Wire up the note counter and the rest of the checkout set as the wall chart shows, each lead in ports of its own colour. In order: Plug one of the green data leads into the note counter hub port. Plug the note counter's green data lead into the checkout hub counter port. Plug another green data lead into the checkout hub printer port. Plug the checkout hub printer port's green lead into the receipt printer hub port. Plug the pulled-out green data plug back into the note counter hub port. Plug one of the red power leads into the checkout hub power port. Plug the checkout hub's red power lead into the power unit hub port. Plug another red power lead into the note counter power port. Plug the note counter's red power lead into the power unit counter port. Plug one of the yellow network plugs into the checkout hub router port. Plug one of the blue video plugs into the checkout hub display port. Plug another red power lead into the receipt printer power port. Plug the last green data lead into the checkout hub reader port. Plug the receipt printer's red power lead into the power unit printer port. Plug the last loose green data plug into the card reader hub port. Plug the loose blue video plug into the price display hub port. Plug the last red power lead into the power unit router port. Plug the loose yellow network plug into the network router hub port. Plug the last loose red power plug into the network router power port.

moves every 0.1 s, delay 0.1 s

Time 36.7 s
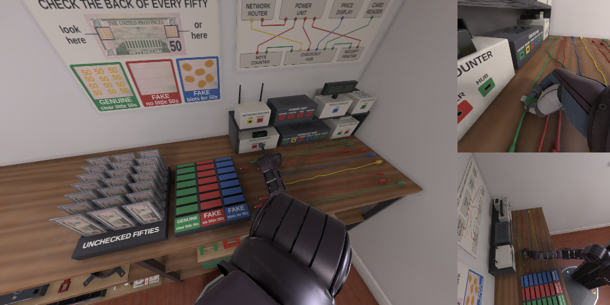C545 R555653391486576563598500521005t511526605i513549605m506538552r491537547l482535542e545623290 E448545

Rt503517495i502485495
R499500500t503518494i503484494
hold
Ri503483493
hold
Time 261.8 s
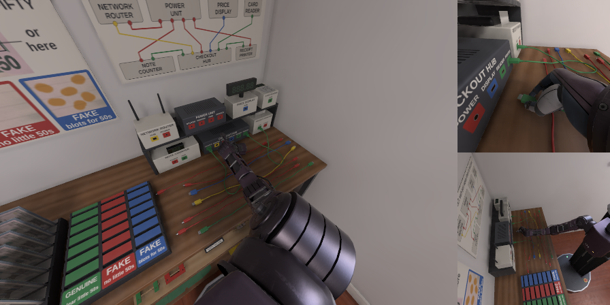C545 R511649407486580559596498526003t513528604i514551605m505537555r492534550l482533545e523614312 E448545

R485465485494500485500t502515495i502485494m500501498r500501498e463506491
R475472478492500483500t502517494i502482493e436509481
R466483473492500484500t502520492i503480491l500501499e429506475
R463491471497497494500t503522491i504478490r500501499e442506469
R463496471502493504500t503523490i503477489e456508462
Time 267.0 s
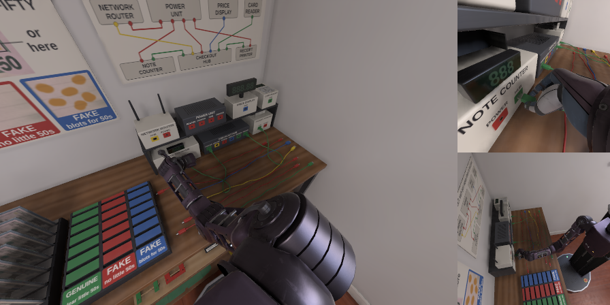C545 R445646379468581549580496560004t513528604i513551605m505538553r491536547l482535543e486618293 E448545

R497498500499504503500t502515495i503483494
R498498500499504502500t502517494i503481493
R498499500499502501500t504519492i504479491
Rt504521491i504477489
Rt504522491i505476489
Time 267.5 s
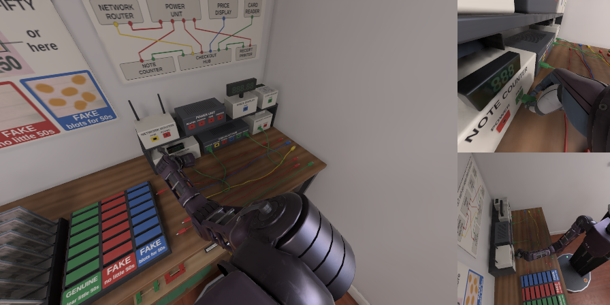C545 R445645379468581549583500556003t512528604i513551605m505538553r491536547l482535543e484617293 E448545

hold
Rt504526488i505473486
R497499500t505531484i507469482
R496499500t505532483i507468481
R495499501
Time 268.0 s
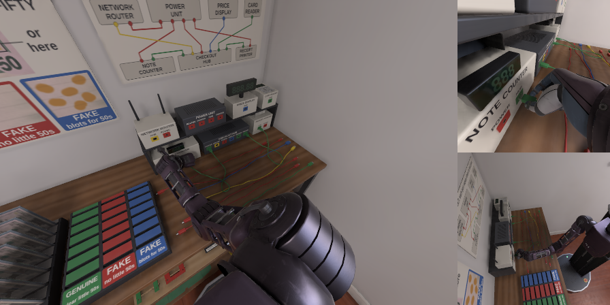C545 R444645379468581549583500555003t512529604i513551605m505538553r491536547l482535543e483617294 E448545

R494499502
R493500503
R493500503
R493500504
R493500504t507530485
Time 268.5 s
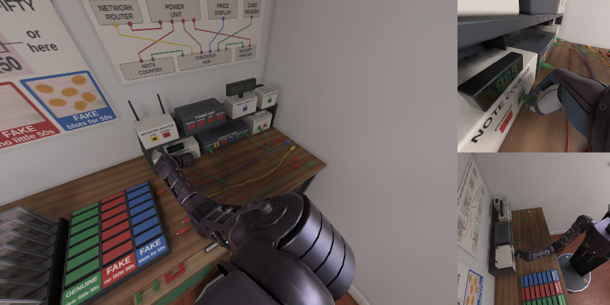C545 R443645380468581549583500555002t511530603i513552605m505538553r491536547l482535543e482616295 E448545

hold
hold
R495501501
R496502500
hold
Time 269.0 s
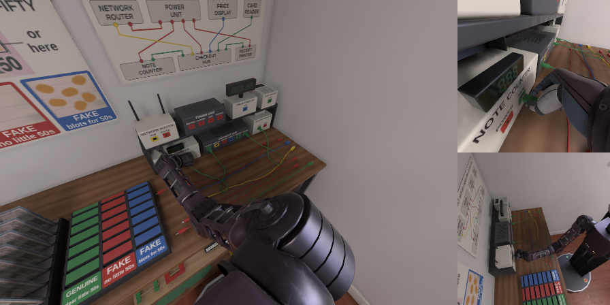C545 R443645380468581549583500555002t512530604i513552605m505538553r491536547l482535543e482616295 E448545

R495502501
R494501502
R493501503
R493501504
R494501504
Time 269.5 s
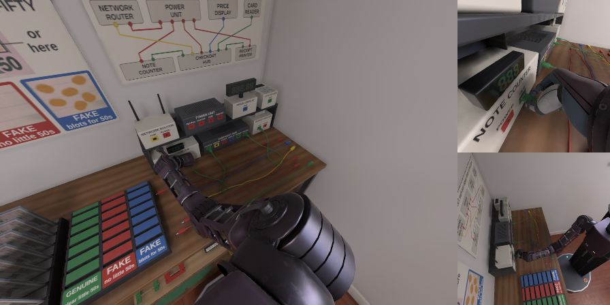C545 R443646381468581549583500555002t513530604i513552605m505538553r491536547l482535543e481615295 E448545

R495500504
hold
R495500503
R495500502
hold
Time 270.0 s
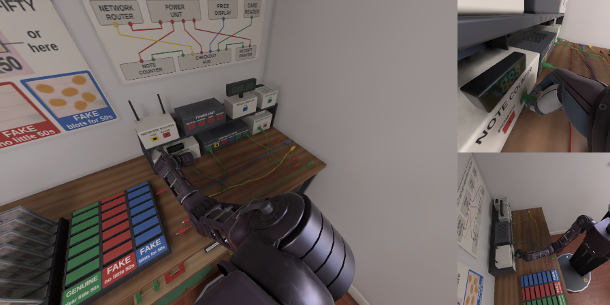C545 R443645381468581549583500555002t512530604i513552605m505538553r491536547l482535543e481615296 E448545

hold
R497500500t505523490i505474488
R499500499t502508497i502490497
R500500498t500499500i500501500
R501500497t500497500i500503500
Rt500495500i500505500
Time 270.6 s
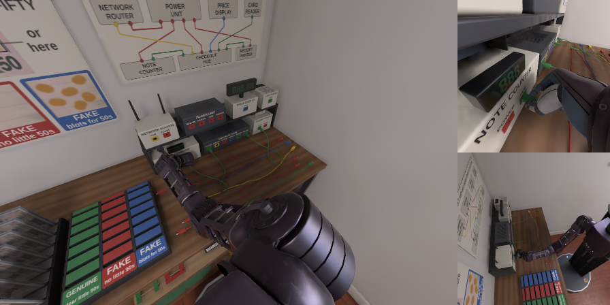C545 R443645380468581549583500556005t513528604i513554606m505538553r491536547l482535543e483616294 E448545

R502498497t500492500i500505499m500499504r500499503l500499503
R505490493t500494500m500500505
R510481488501498500500i500501500m500500505r500498506l501498505
R519476485505493498500m500500505r500499503l500500503e516517480
R530475486508489496500m500500504l500500503e526522476
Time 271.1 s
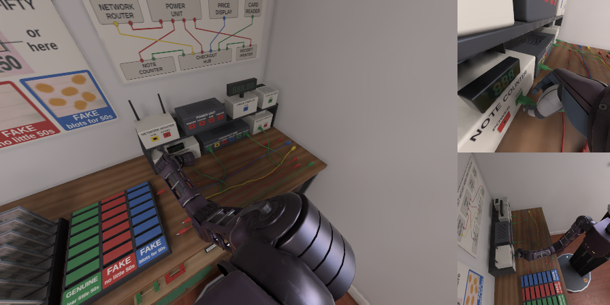C545 R447640377467581549582499558014t513521604i513559605m505537558r491534551l482533547e487620289 E448545

R541479491509486494500i500499500m500500502r500500502l500500501
R547484496509485493500m500500502l500500501
R548489500508485492500l501500501
R549492502505486490500r500500502
R549494503504486488500m500500501
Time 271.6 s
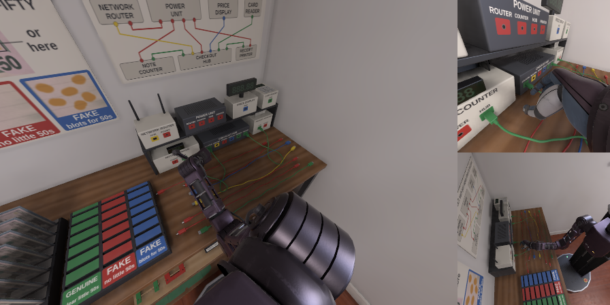C545 R468632374463578551563481575014t513521604i513558605m505537562r491534554l482533549e511629284 E448545

R549495504504486488500l500500501e562499506
R548495504504486488500e564493506
R547495503503486488500l500499501e563488505
R545495503503487488500e561483503
R542495503503488489500
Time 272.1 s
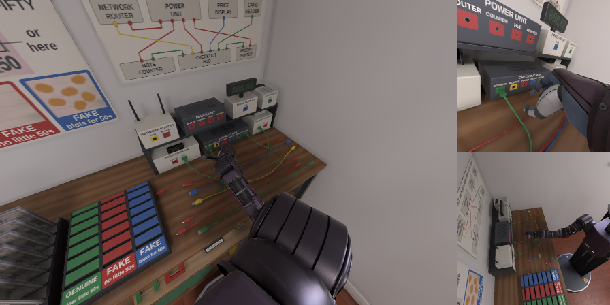C545 R494629376468582547536465586014t513521604i513558605m506537562r491534555l482533550e543625286 E448545

R537495503503489490500
R528497502502491493500
R515498501501495496500
hold
hold
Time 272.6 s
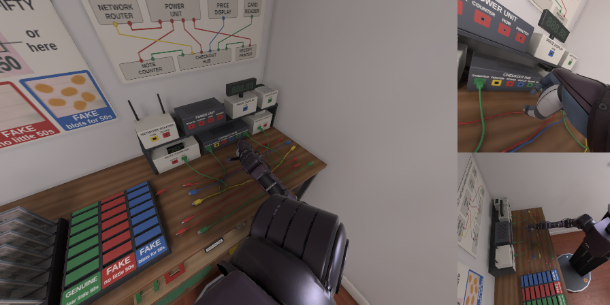C545 R508628377472585545518458589014t513521604i513558605m506537562r491534555l482533550e558617286 E448545

hold
hold
B499499500
B496494504
B489483510
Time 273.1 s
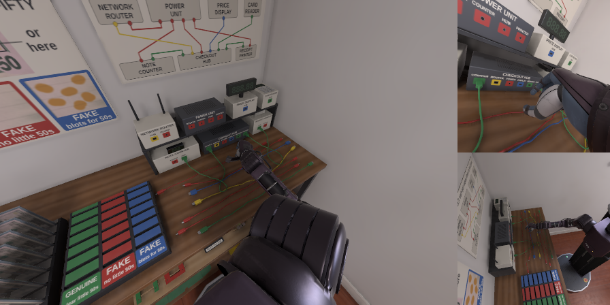C545 R509627378473585546518458589014t513521604i513558605m506537562r491534555l482533550e559617286 E448545

B480471517
B473461522
B469454526
B467450528
B466449529
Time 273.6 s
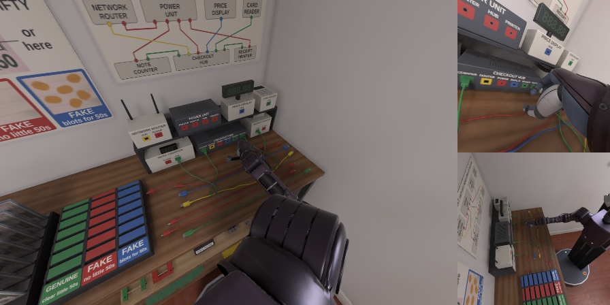C545 R509628378472585546518458589014t513521604i513558605m506537562r491534555l482533550e558617286 E448545

B468452528
B473459523
B478468518
B486480512
B494491506
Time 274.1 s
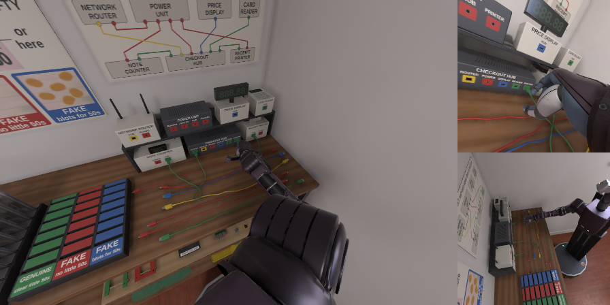C545 R508628377472585545518458589014t513521604i513558605m506537562r491534555l482533550e557618285 E448545

hold
hold
hold
hold
R506500505498498493500
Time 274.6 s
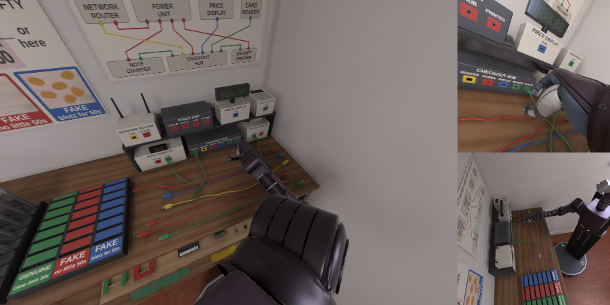C545 R508628378472585546518458589014t513521604i513558605m506537562r491534555l482533550e558617286 E448545

R510500510497497486500
R513501513496496482500
R513501513496496482500
R513501513495496482500
R513500513495497482500
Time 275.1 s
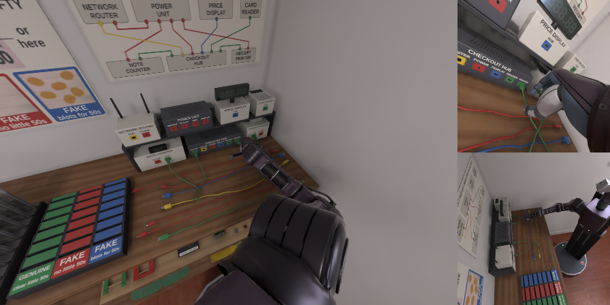C545 R516629384495592538500462592014t513521604i513558605m506537562r491534555l482533550e564608296 E448545

R513500513496497482500
R512501512496496482500
R512501512496496483500e505477520
R513501512496496483500
R513502512496496482500
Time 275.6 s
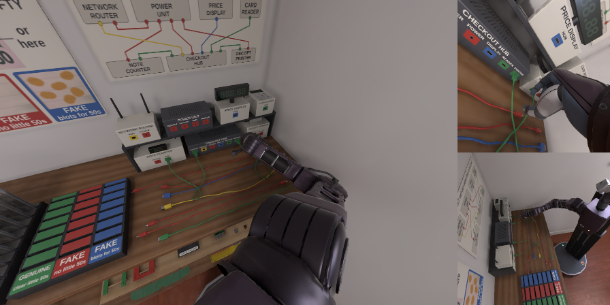C545 R524629390523592532483472594014t513521604i513558605m506537562r491534555l482533550e567597307 E448545

R513502512496496482500
R513502513496496482500
R513503513496496483500
R512506512495496483500
R511509510495496482500
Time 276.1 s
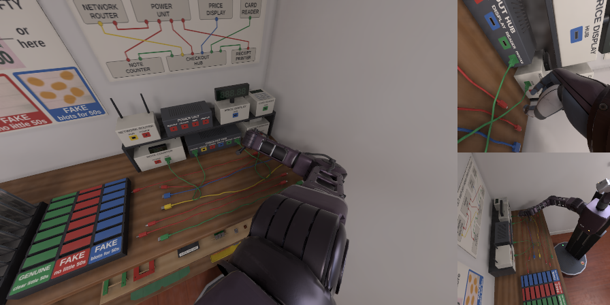C545 R532631397549583527470487594014t513521604i513558605m506537562r491534555l482533550e565589315 E448545

R508512508496496482500
R506516506497497483500
R503518503498498490500
R500517500499499496500
R499511499
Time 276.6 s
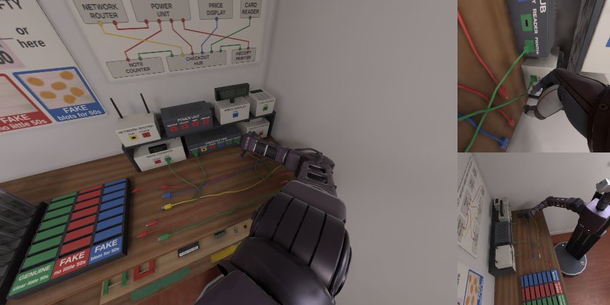C545 R536639400566571526464500593014t513521604i513558605m506537562r491534555l482533550e560590318 E448545

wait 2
R500499499
R498499498t500502501i500497500
R491500495t501506499i501492498l500500499
R481502491t500502500i500498500
R471503487t501508498i501491498m500500499
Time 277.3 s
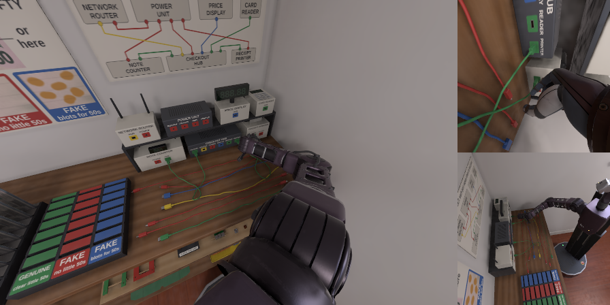C545 R533641399566571526464500593009t513524604i513553605m506537562r491534555l482533550e558593318 E448545

R464504485500499499500t499498501i499503501m499500500l501500500
R462508483
R463514483m500500501
R473521488
R486525494
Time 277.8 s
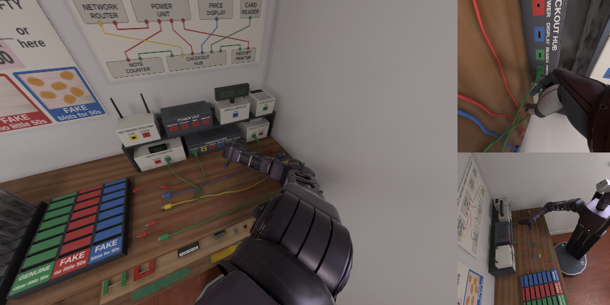C545 R515646391566570526463500593010t512523605i513555605m505537562r491534555l482533550e547603317 E448545

R495523497
R498518498
R500509499
hold
R500501499
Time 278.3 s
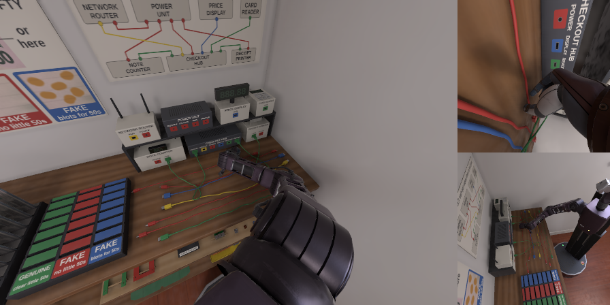C545 R513654391566570526463500593011t512523605i512555605m505537563r491534555l482533550e544606316 E448545

Rt501500500
Rt501506500i501495500
hold
Rt501506500
Rt501506500i501493500
Rt501506500i501493500
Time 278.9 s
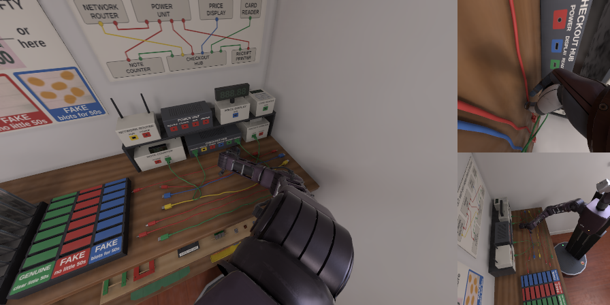C545 R513654391566570527463500593004t512528605i513554606m505537563r491534555l482533550e544606316 E448545

Rt500506499i501492499
Rt500506500i501489499
Rt500503499i501491498
Rt501507497i502488496m500500498r500500499l500500499
Rt501511495i503484494m500500497r500500497l500500498
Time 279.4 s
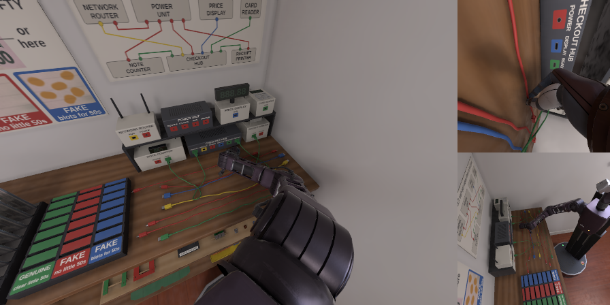C545 R513654391566570527463499593000t512535604i513547606m505537562r491534555l482533550e544606316 E448545

Rt502512495i503484494
Rt501511496m500500497l501500498
Rm500500497r500500498l501501498
Rr500500498
Rm500500497r500500498l500500498
Rr500500498l500500498
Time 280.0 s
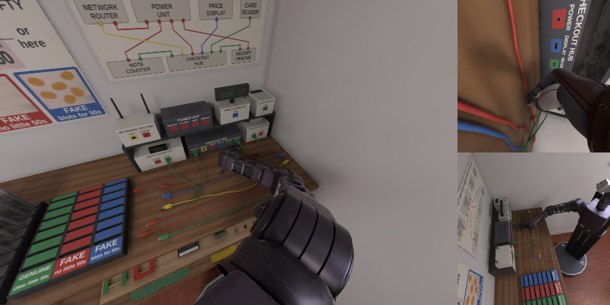C545 R513654391566570527463499593000t513537604i515545606m505537556r492534551l482533546e544606316 E448545

R499502498m500500498r500500498
R495499496m500500498r500501498l500501498
R489496494m500500498r500501498
R481495492m500500498e493500503
R476496490t500509497i501488496m500501498r500501499l500501499e488503502
R473497489t500505498i500492497m500501499e483507500
